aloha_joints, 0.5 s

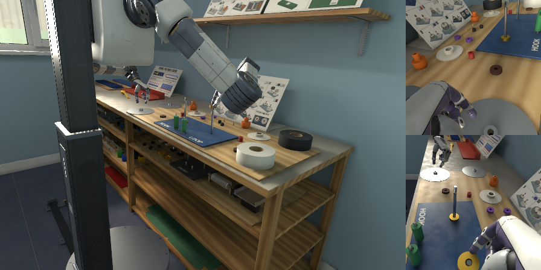R joints 30 39 -40 103 84 -73 -13, 434 -98 962, -41 22 -89, 50 87 -2, 15, tips 16 27 124, 16 68 125, 7 45 63, -10 43 56, -22 42 51. L joints -2 49 11 69 93 -90 -62, 372 478 868, -31 -31 -90, -71 70 0, 22, tips 15 -21 124, 15 -72 125, 6 -44 74, -10 -40 66, -22 -39 60. Torso joints 811. Base. Camera -333 -915 1208, 62 71 -33, 77 -64 5
[-0.035, 0.862, 0.187, 1.206, 1.624, -1.566, -1.079, 0.23, 0.015, -0.021, 0.124, 0.015, -0.072, 0.125, 0.006, -0.044, 0.074, -0.010, -0.040, 0.066, -0.022, -0.039, 0.060, 0.530, 0.684, -0.704, 1.798, 1.470, -1.278, -0.224, 0.16, 0.016, 0.027, 0.124, 0.016, 0.068, 0.125, 0.007, 0.045, 0.063, -0.010, 0.043, 0.056, -0.022, 0.042, 0.051, 0.811, 0.000, 0.000, 0.000]

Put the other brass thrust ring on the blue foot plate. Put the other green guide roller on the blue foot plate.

[-0.035, 0.862, 0.187, 1.206, 1.624, -1.566, -1.079, 0.23, 0.015, -0.022, 0.124, 0.015, -0.072, 0.125, 0.006, -0.044, 0.074, -0.010, -0.041, 0.066, -0.021, -0.039, 0.059, 0.471, 0.648, -0.732, 1.691, 1.439, -1.212, -0.341, 0.00, 0.017, 0.040, 0.121, 0.017, 0.056, 0.122, 0.007, 0.045, 0.063, -0.011, 0.043, 0.055, -0.022, 0.042, 0.051, 0.811, 0.000, 0.000, 0.000]
